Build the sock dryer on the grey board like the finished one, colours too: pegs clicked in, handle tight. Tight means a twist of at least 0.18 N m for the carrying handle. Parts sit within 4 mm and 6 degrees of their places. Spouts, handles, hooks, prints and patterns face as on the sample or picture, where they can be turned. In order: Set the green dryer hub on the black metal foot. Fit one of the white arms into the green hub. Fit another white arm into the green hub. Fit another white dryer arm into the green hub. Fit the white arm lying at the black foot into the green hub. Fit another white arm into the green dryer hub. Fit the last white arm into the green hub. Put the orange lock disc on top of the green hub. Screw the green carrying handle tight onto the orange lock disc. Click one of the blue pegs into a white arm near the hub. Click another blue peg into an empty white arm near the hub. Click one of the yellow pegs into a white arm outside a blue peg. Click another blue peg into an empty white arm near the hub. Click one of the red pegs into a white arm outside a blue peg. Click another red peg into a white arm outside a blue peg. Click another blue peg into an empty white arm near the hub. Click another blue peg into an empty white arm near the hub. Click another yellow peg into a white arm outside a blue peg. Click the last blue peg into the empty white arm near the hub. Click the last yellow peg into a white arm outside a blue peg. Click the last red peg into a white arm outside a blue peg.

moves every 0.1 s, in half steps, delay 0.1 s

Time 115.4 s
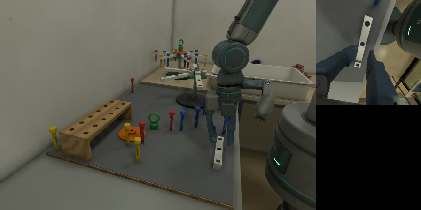C524 R554594376513599496594486468029e591447384

hold
hold
hold
hold
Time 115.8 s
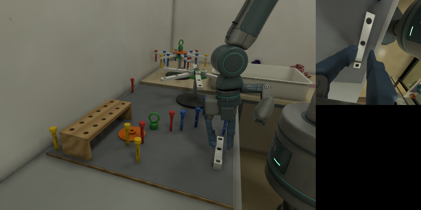C524 R554595375514599495594486469029e590448383

hold
R502498503
hold
hold
hold
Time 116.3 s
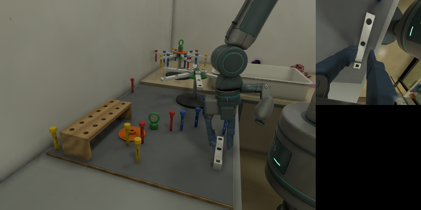C524 R554595376514599495594485469029e590448384

R497508499
R495520499501500502500
R495532499
R500540500
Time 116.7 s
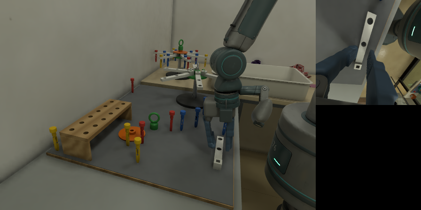C524 R553598375513599496594486469029e586450383

R501532502
R499518503
R501506502
hold
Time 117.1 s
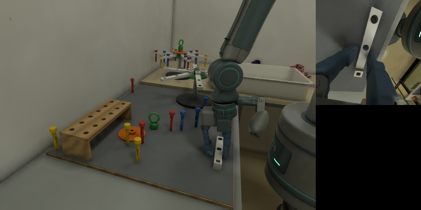C524 R552605376513599496594486469028e581453383

hold
hold
R501500502500500500480
hold
hold
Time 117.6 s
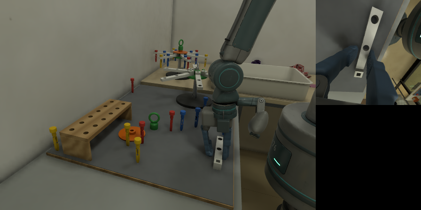C524 R552605376513599496594487469025e581453383

hold
hold
hold
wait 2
R503478501
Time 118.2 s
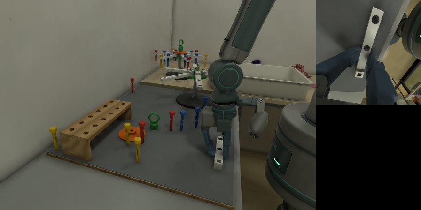C524 R552605376513599496594486469021e581453383

R502452503
R503426510500502500500
R505410520499504498500
R508402542499508498500
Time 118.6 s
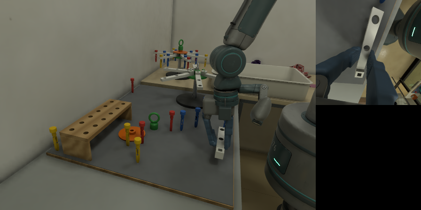C524 R552590378513599495594486467021e594445385

R510406566500514500500
R514424591502520499500
R518446610502522499500
R519462621502524499500
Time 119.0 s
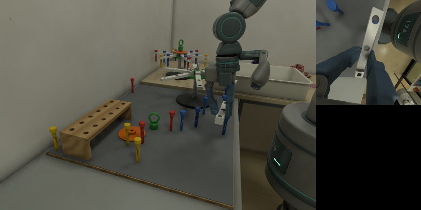C524 R555574396512599493588486455021e610439393

R519466623502526499500
R519468623502526499500
R520468622503524498500
R520470622503524498500
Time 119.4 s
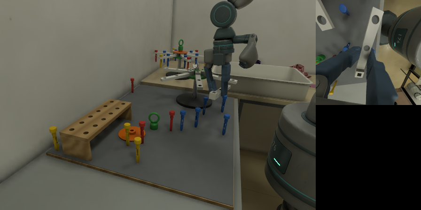C524 R559567423511599490578486439021e615438401

R520472622503526498500
R520476625502526499500
R520480625502526499500
R520484625502526499500
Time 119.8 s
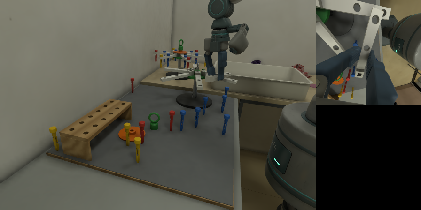C524 R563562449509599488565485425021e615439410

R520486625503526498500
R519488623503524498500
R518488619503524501500
R517492604503522501500
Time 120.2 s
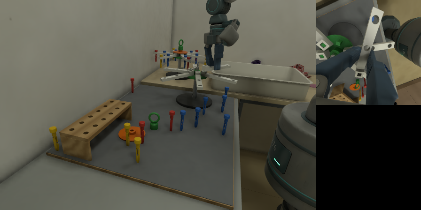C524 R567559476507599487550485414021e613444423

R514498584502518499500
R508510558502512499500
R506518534502506499500
R503512512
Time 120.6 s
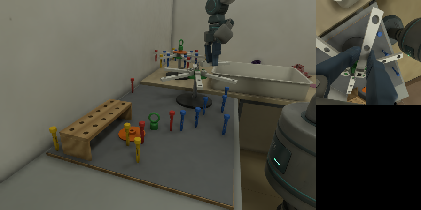C524 R569561490506599486541485410021e611448432

R501502502
hold
hold
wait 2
R501496495
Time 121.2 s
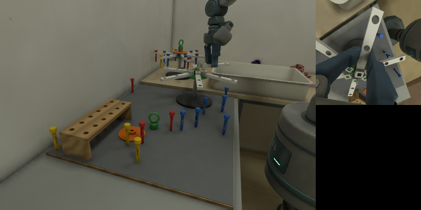C524 R569562490506599487541485410021e611448432

hold
hold
hold
R506500499500502500500
R509504499499502498500
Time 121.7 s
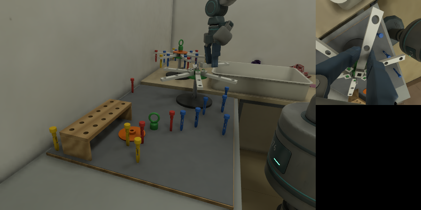C524 R569562490506599487541485410021e611448432

R507508500
R503514501
R501520497
R502524496
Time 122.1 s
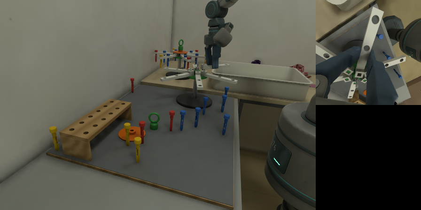C524 R570564491507599486540484410021e610449434

R502522496
R502516499
hold
hold
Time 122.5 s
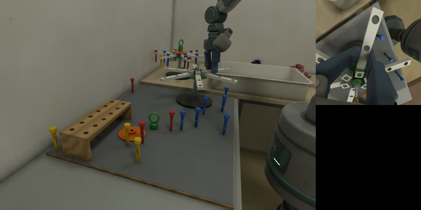C524 R570569491507599486540484410021e609451435

hold
R502498496
hold
R501498497500500500514
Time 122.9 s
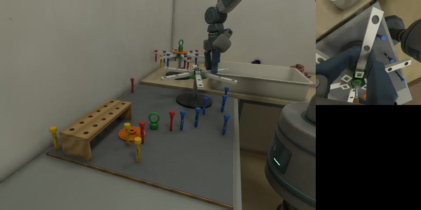C524 R570569490507599486540485410021e609451435

hold
hold
hold
R502486496
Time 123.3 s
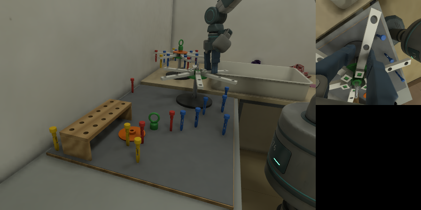C524 R570569490507599486540484410035e609451435

R500468493
R490450483500502500500
R474440467500504500500
R454442448500508500500
